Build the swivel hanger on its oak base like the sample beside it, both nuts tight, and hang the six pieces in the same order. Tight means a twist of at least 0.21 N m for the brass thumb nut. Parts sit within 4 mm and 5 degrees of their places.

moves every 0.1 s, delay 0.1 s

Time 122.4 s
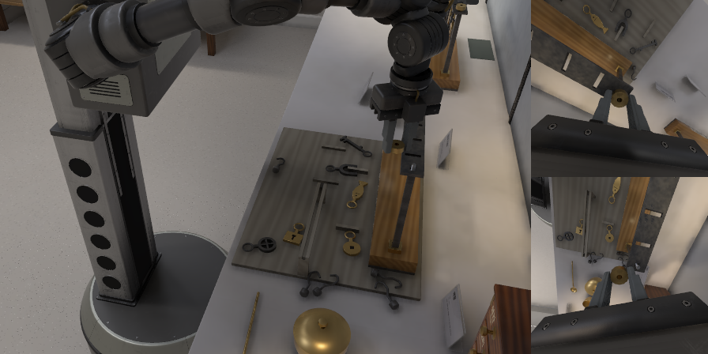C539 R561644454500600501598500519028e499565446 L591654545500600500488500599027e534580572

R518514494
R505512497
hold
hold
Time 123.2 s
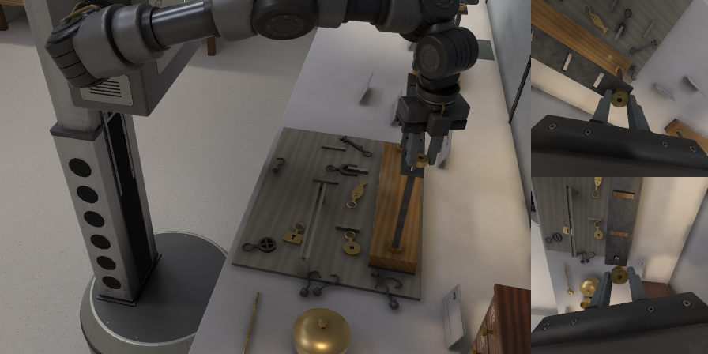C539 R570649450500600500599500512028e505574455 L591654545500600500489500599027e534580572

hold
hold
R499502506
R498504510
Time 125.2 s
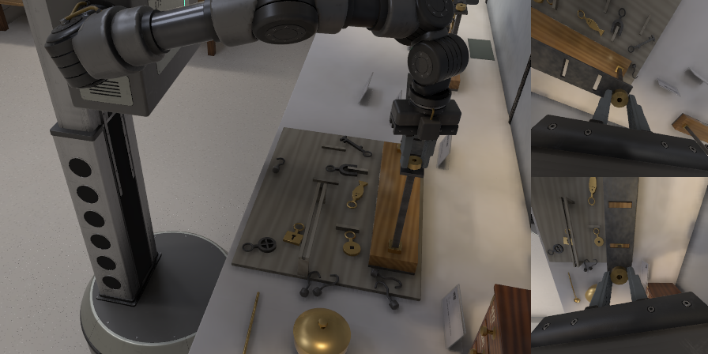C539 R569654455500600500600500492027e506575453 L591654545500600500508500600027e534579573

R501502500500560500500e502507500 L500503500500560500500e499495503
R501502500500561500500e500501499 L500503500500561500500e500499502
R501502500500561500500e500499499 L500503500500561500500e501502500
R501502500500561500500e500500499 L500503500500562500500e501502499
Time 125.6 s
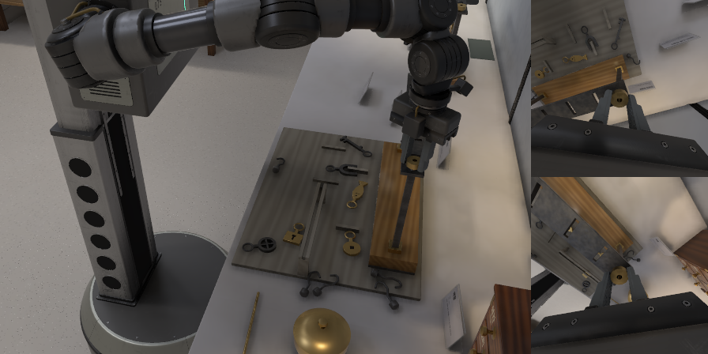C539 R569654455500600500562500422027e506578453 L591654545500600500578500562027e533576574

R501502499500560500500e500501499 L500503500501561500500
R501502499500561500500e500501499 L501503500501561500500e500500500
R501502499500561500500e500500499 L501503501500561501500e501503499
R501502500499560500500e500500500 L501503501500561501500e501504499
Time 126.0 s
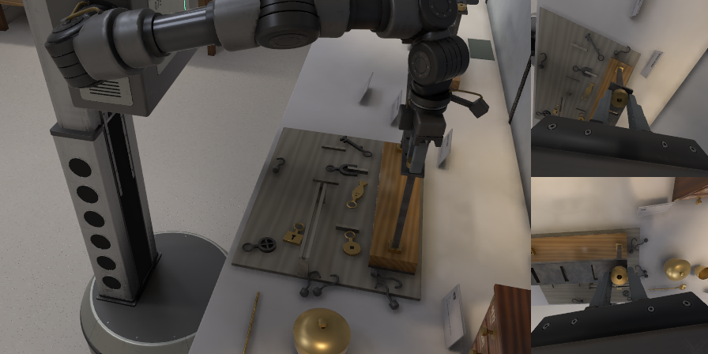C539 R569654455500600501483501401027e506578453 L591654545500600500599500483027e533576574

R501502500499560500500e500500500 L501503500500560500500e500501500
R500502500499560500500e500501500 L500503500500561500500e501502500
R500502499500560500500e501502501 L500503500501561500500e501502500
R501501499500560500500e501502501 L501502500500561500500e501501500
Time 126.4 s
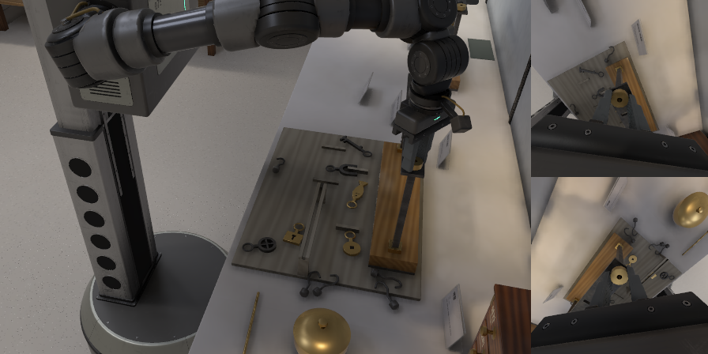C539 R569654455500600500416500446027e506578453 L591654545500600500554500416027e533576574

R500501500500561501500e501501502 L501502500500561500500e500500500
R500501500500561501500e500501501 L501502501500561500500e501501500
R500501500500560500500e500500500 L500502500500561500500e501501500
R500501500500560500500e500500501 L500502500500561500500e501500500
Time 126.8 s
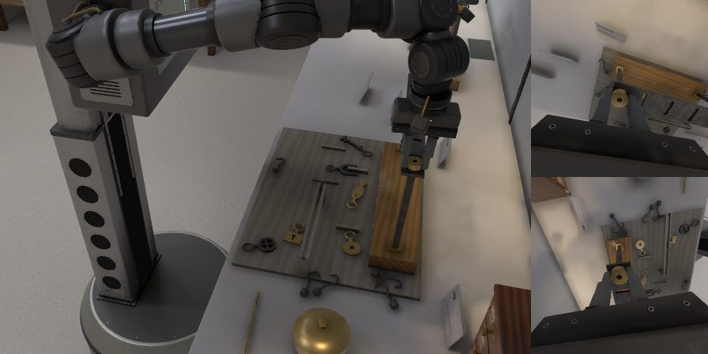C539 R569654455500600500404500526027e506578453 L591654545500600500474500404027e533576574

R500501500500560500500e500500501 L500502500500561500500e501500500
R500501500500560500500e500500501 L501502500500560500500e500499501
R500501500500560500500e500500501 L501502500500561500500e501500500
R500501500500560500500e500500501 L500502500500561500500e501500500
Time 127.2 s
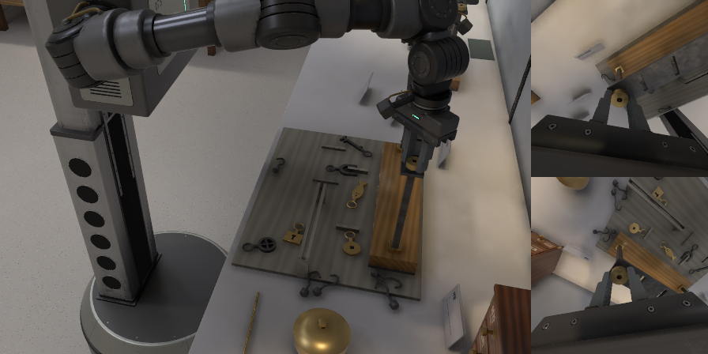C539 R569654455500600500455500589027e506578453 L591654545500600500411500455027e533576574

R500501500500560500500e500500501 L500502500500560500500e502502500
R500501500500561500500e501502501 L501502500500561500500
R500501500500557500500 L501502500500558500500
R500501500500537500500 L500502500500538500500
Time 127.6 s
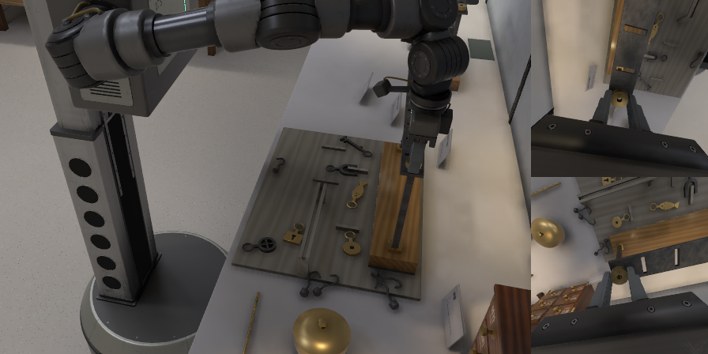C539 R569654455500600500535500594027e506578453 L591654545500600500406500535027e533576574

L500502500500517500500
R501501500
hold
hold
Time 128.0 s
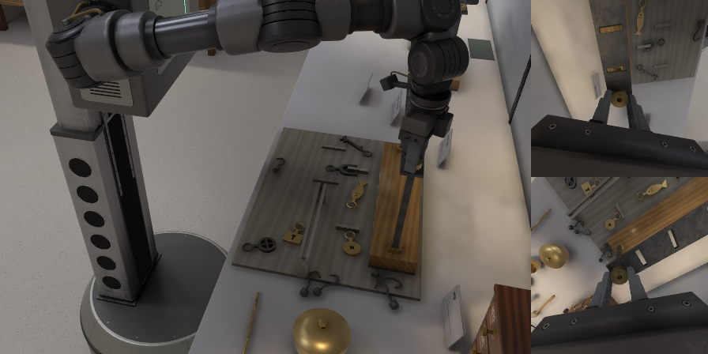C539 R569654455500600500555500583027e507580453 L591654545500600500417500556027e532574574

R500501500500500500512 L500502500500500500512
R501501500500497500500 L500502499500497500500
R501501500500478500500 L501502499500478500500
R501501500500456500500e496488498 L501502500500456500500
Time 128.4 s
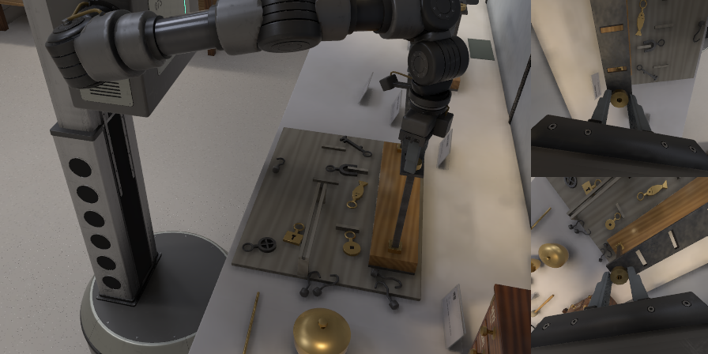C539 R569654455500600500552500585037e507580453 L591654545500600500415500553037e532574575

R500500500500443500500 L500500500500443500500
R499499500500440500500 L499499501500440500500
R499499500500440500500e498494500 L499500500500440500500e502509495
R499500500500440500500e500498500 L500500500501440500500e500505497
